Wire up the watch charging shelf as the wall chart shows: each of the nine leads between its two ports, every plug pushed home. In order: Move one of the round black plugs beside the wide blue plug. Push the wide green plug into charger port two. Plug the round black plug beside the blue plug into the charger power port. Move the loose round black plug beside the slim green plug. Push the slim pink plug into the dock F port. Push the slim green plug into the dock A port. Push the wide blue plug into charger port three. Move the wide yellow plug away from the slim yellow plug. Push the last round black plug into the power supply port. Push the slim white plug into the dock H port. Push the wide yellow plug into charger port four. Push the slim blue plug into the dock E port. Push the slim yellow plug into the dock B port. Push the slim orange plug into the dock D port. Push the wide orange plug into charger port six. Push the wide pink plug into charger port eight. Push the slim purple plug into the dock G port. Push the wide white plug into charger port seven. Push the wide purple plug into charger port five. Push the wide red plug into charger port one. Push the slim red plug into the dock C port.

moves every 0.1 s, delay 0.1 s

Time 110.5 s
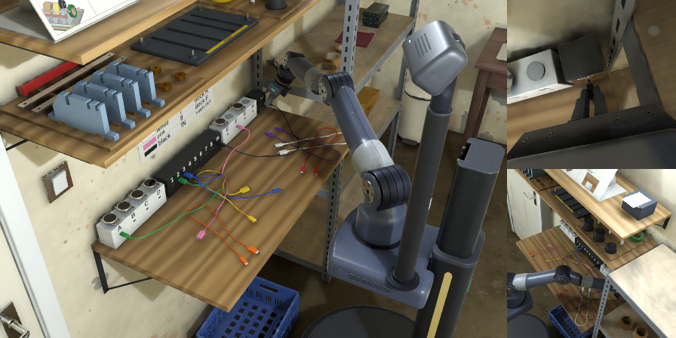C537 R511776731460589523549500587011e562708639

R490499504
R489499505
R490499504
R493499502
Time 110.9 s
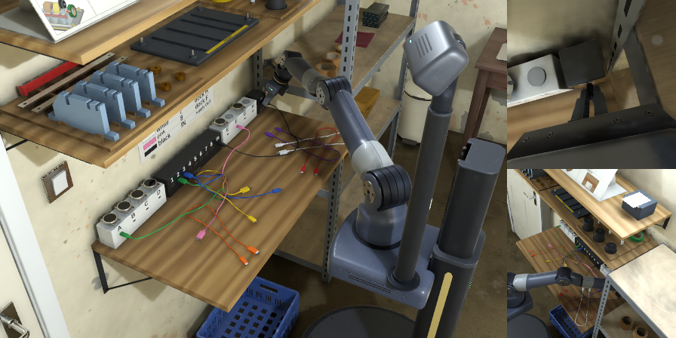C537 R509776732461589522549500587011e560713640

R497499500
R501499498
R502499497
hold
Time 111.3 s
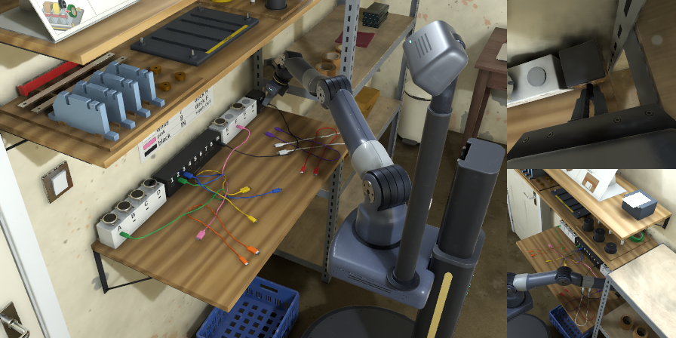C537 R509776732460589523550499587011e561710639

hold
hold
R501499497500499500510
R501499497500499500507
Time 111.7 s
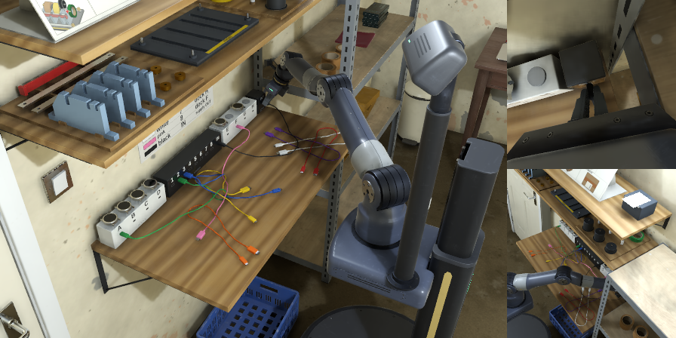C537 R509776732460588524550499587011e561709639

hold
hold
R502497499
R503492498
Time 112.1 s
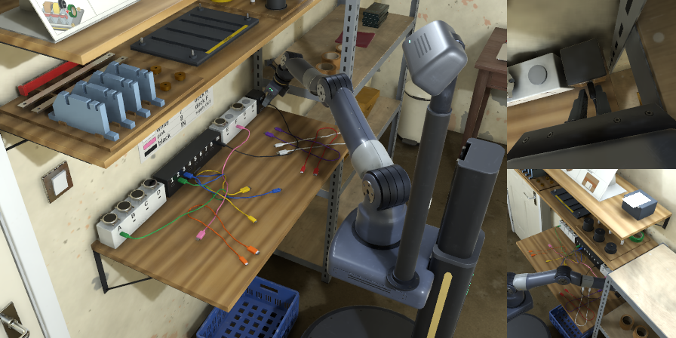C537 R509776732459588523549499587018e561709639

R504486495
R506481489500498500500
R508480480500494500511
R509486468500489500500
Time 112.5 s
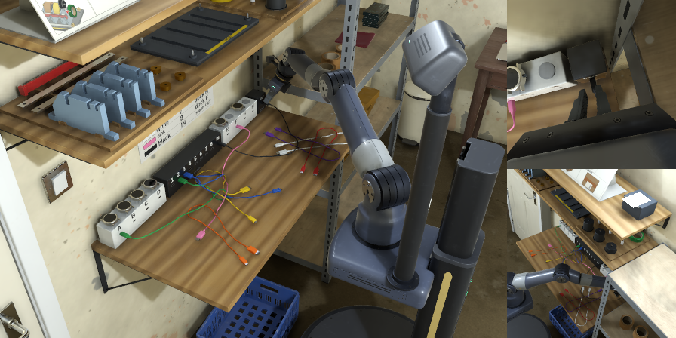C537 R511770729459588523547499588018e562704637

R509494457500485500500
R509498448499481500500
R510499444499479500500
R510499442500478500500
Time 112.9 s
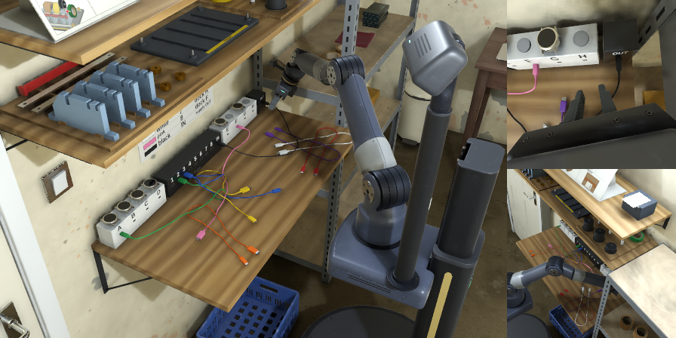C537 R515767710455588512525500597029e566688628

R510499441500479500500
R510500441499479499500
R509501445499480499500
R508503454499482500500
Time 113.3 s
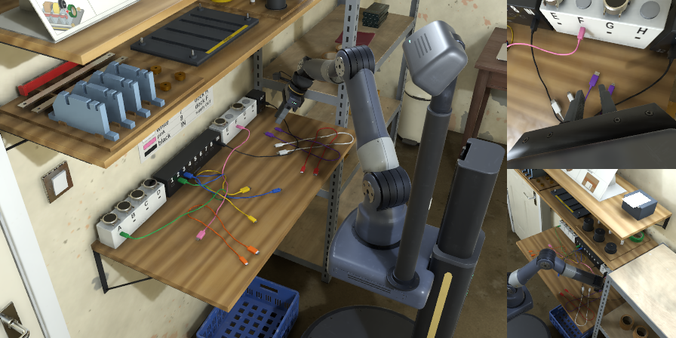C537 R519768685454589498494499600029e570675617

R506508466499487500500
R504517479499492500500
R502521489500496500500
R501517496
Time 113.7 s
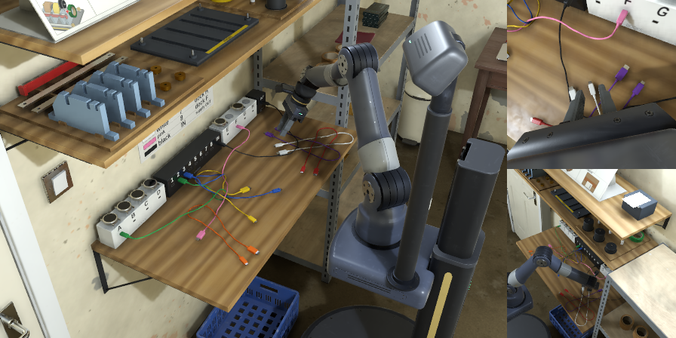C537 R521773672454588490478500597029e571671612

R500510499
hold
hold
hold
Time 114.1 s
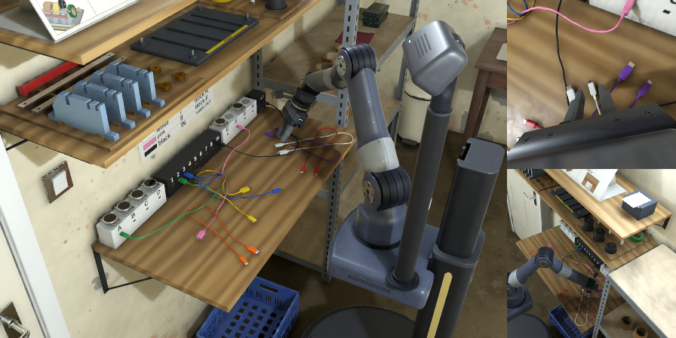C537 R521777672454588490477500597029e570673614

hold
hold
R500500500
hold
R501500500
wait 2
R499503499500498500500
R498507499499496500500
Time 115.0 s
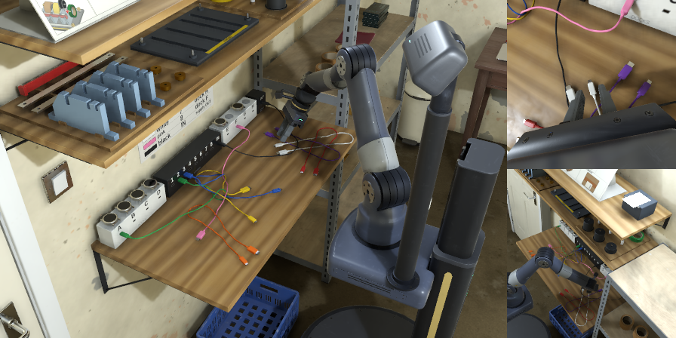C537 R521777672454588490477499597029e570673614

R498512499499496500500
R498516499500497500500
R499514499
R500509499
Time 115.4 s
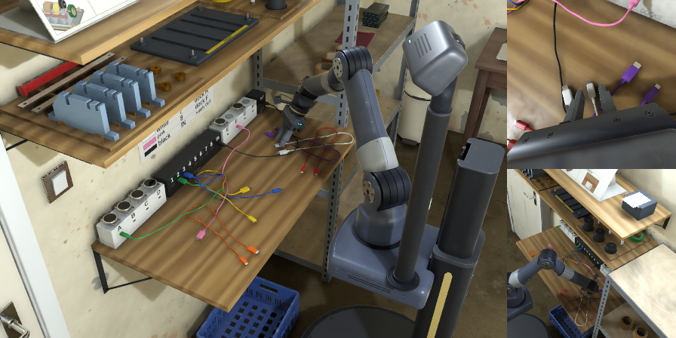C537 R520783672455588486472500596029e569676618

R501504499
hold
hold
R501502499500500500471
hold
